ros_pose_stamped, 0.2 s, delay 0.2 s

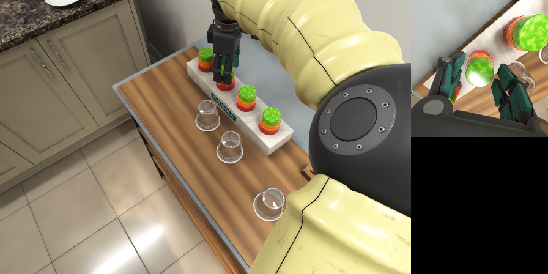R 867 -20 1007, 0 -1 -100, -100 -9 0, 58. Camera 360 -203 1566, 44 23 -87, 41 -91 -3
pose: {position: {x: 0.8666, y: -0.0197, z: 1.0072}, orientation: {x: 0.739, y: -0.674, z: 0.002, w: 0.003}}
gripper: {position: 0.0584}

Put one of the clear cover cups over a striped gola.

pose: {position: {x: 0.8555, y: -0.0246, z: 1.0306}, orientation: {x: 0.739, y: -0.674, z: 0.002, w: 0.003}}
gripper: {position: 0.0664}
